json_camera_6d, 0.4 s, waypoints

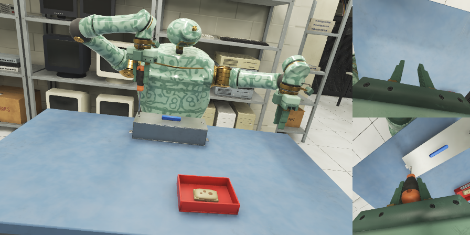R -140 -150 964, -11 93 36, 94 21 -25, 31. L 390 22 927, -12 92 37, -1 37 -93, 36. Base. Camera 463, 12 -92 -36
{"right": {"position": [-0.140, -0.150, 0.964], "rotation": [0.311, -0.308, 0.899, 0.944, 0.210, -0.254], "gripper": 0.031}, "left": {"position": [0.390, 0.022, 0.927], "rotation": [0.993, 0.116, 0.031, -0.014, 0.371, -0.929], "gripper": 0.036}, "base": [0.000, 0.000, 0.000]}

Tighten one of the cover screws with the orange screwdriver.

{"right": {"position": [-0.141, -0.144, 0.967], "rotation": [0.233, -0.324, 0.917, 0.966, 0.185, -0.181], "gripper": 0.000}, "left": {"position": [0.390, 0.022, 0.927], "rotation": [0.993, 0.116, 0.031, -0.014, 0.371, -0.929], "gripper": 0.036}, "base": [0.000, 0.000, 0.000]}
